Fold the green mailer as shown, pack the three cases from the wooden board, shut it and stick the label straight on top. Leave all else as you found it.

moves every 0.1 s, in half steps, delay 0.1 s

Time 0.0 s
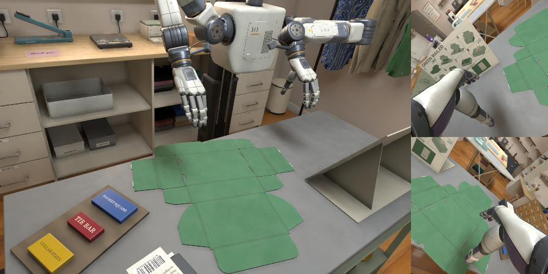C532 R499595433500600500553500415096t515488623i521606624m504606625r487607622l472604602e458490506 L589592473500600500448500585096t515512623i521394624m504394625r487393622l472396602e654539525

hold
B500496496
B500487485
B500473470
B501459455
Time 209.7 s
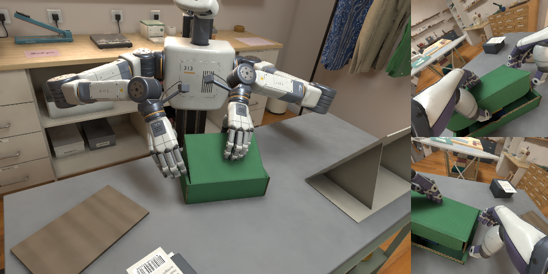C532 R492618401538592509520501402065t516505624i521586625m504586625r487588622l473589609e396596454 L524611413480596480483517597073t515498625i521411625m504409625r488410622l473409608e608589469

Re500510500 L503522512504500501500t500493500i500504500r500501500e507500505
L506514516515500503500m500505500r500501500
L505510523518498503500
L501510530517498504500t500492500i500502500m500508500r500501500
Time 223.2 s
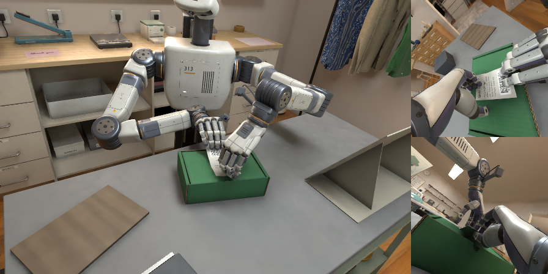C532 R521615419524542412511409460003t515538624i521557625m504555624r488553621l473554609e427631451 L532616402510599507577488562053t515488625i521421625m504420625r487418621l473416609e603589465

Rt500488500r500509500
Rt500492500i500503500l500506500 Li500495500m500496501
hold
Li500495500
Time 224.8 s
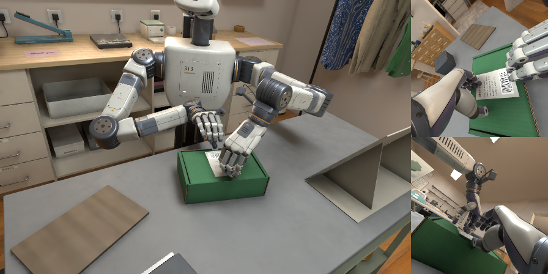C532 R517612425528545416514411457024t515526625i521565625m504565625r487566621l472568610e419629452 L532616402510599507578488562055t515488625i521418626m504418625r487418621l473416609e604589465

R448472466519472508500t500487500i500514500m500514500r501512500l500513500e387426517
R441474458522474511500r501512500l500513500e380420530
R430476450523476512500r500509500e379410546
R423478443527478514500 L502518501
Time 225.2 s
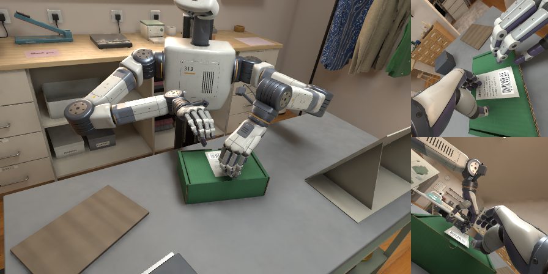C532 R509608420538556426527417451044t515517625i521577626m504577625r488576621l472579610e402618455 L532616402510599507578488562055t515488625i521418626m504418625r487418621l473416609e604589465

R419480442528482515500 L498516513
R421480446530486514500 L493516527
R422478454531490512500 L490516537i501497500m500497501
R425478464532492510500 L493514541i501499500m500498501
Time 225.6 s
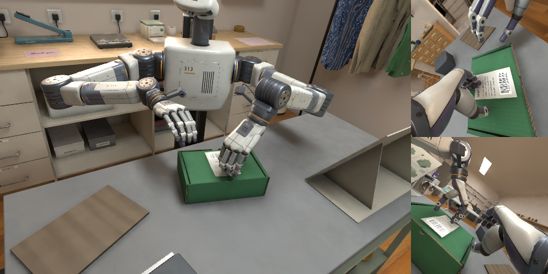C532 R494604410540572443541430441050t515514625i521579625m504579625r487580621l472582610e383601466 L531616404510599507577488562057t515488625i520415625m504417625r487418621l473416609e605590466

R429478472535496510500 L491514543i501501500
R431480476536500511500 L491516543i501503500m501500501
R434480479536504511500 L491516543i502505500m501501500
R440484484535502510500e493464513 L491516543i502506500m501502500
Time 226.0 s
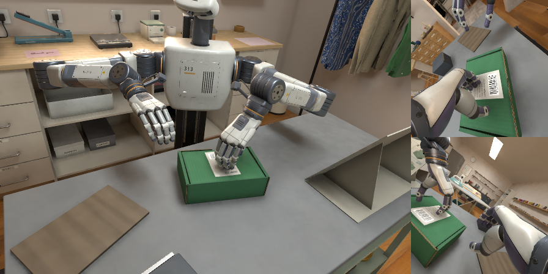C532 R477600404535587465548451427050t515514625i521579625m504579625r487580621l472582610e375588474 L529616412510599506577489563059t515488625i520413625m503415626r487418621l473416609e608590468

R460488491523502506500e498478506 L491516543i502505500
R483494496510500503500 L493514541i501503500m501501501
L493514541e510498507
L494514540i500501500m501500501e510498507
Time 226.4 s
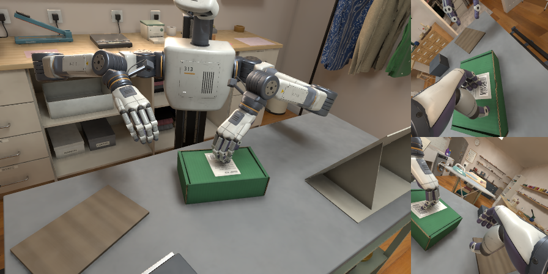C532 R470597403532592476549462421050t515514625i521579625m504579625r487580621l472582610e375585475 L527617419510599507577488562055t515488625i522419625m504418625r487418621l473416609e609590470

L496512527e505498503
L500512514i499500501
hold
hold
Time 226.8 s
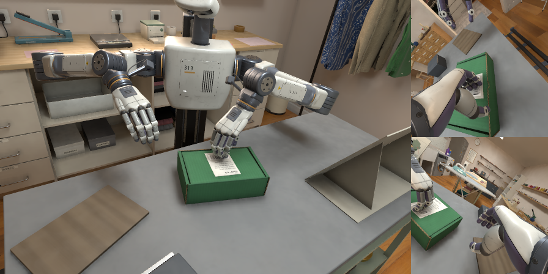C532 R470598403532592476549463421050t515514625i521579625m504579625r487580621l472582610e375584475 L526617424510599507577488562054t515488625i522419625m504419625r487418621l473416609e611590471

Lm501499501
L503498502i500499500
L506474502504498498500
L519456504500492500500
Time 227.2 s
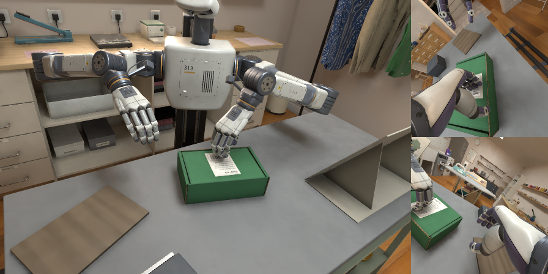C532 R470598403532592476549463421050t515514625i521579625m504579625r487580621l472582610e375584475 L527616425511599508577487562055t515488625i521419626m505418626r487418621l473416609e611589471

L539452508495482507500m499500500
L558464512493474510500
R502500501 L572470512491470513500
L576474510491468513500m500500499
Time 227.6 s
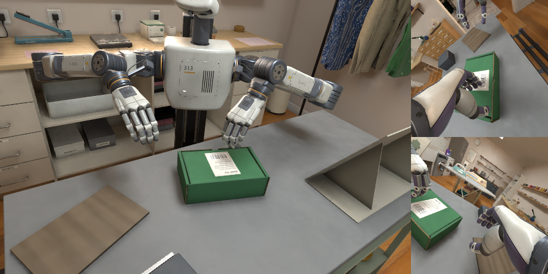C532 R471598403532592476549463421050t515514625i521579625m504579625r487580621l472582610e375584475 L537607426504600505567494574055t515488625i521418626m504418626r487418621l473416609e619587478

L577476513490466515500
L574476514490466515500
L574476514491466513500e550498578
L575476512492468514500
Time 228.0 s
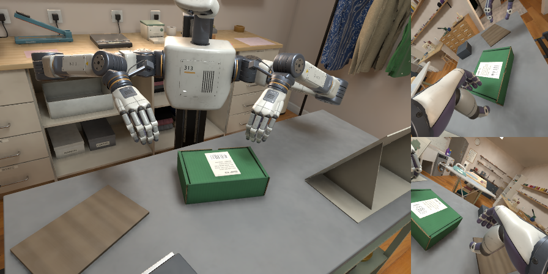C532 R471598403532592476549463421050t515514625i521579625m504579625r487580621l472582610e375584475 L551602428493600497548506588055t515488625i521418626m504418625r487418621l473416609e630588493

L575476512492466514500
L574476514490466515500
L574476514491466513500
L561480511492474511500
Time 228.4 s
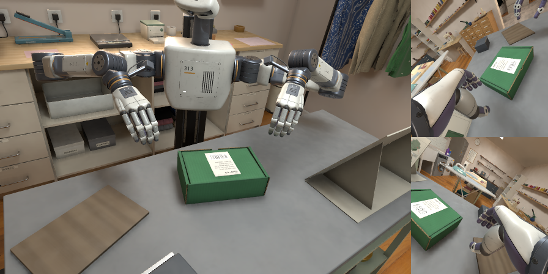C532 R471598403532592476549463421050t515514625i521579625m504579625r487580621l472582610e375585475 L566597431485598488525515595055t515488625i521418626m504418625r487418621l473416609e637588509

L531490505
hold
L498502499
hold
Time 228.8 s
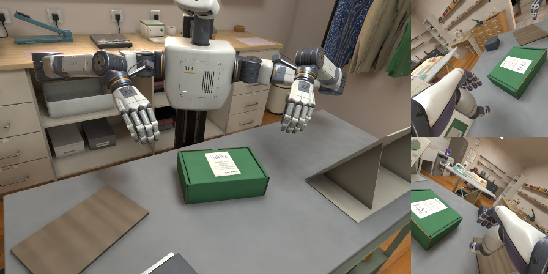C532 R470598402532592476549463421050t515514625i521579625m504579625r487580621l472582610e375585475 L570596431483598486520518596055t515488625i521418626m504418625r487418621l473416609e638588513

hold
hold
hold
hold
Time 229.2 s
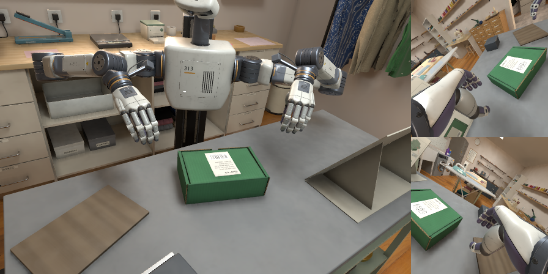C532 R471598403532592476549463421050t515514625i521579625m504579625r487580621l472582610e375585475 L570596431483598486520518596055t515488625i521418626m504418625r487418621l473416609e638588513

hold
hold
hold
hold
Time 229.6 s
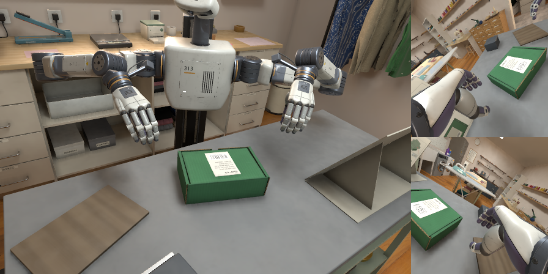C532 R471598403532592476549463421050t515514625i521579625m504579625r487580621l472582610e375585475 L570596431483598486520518596055t515488625i521418626m504418625r487418621l473416609e638588513

hold
hold
hold
hold
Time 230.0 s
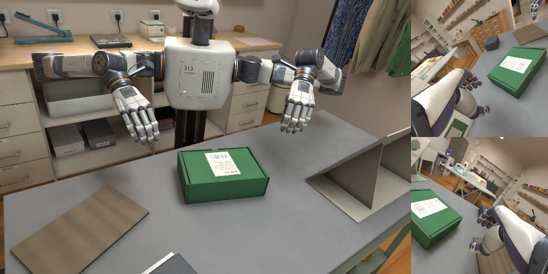C532 R471598403532592476549463421050t515514625i521579625m504579625r487580621l472582610e375585475 L570596431483598486520518596055t515488625i521418626m504418625r487418621l473416609e638588513

done
